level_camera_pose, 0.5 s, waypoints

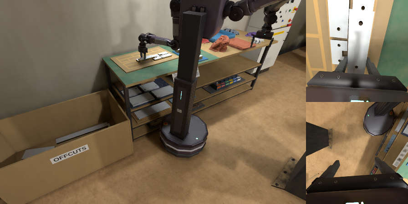R 846 497 1362, 0 100 0, -82 0 57, 110. L -103 732 1696, 0 100 0, 54 0 -84, 54. Base. Camera 1635, 0 61 79, 100 0 0
R711624590500600500418500557110 L474683674500600500554500416054 B500500500

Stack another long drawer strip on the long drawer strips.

R712624591500600500418500557110 L505682709500600500552500415044
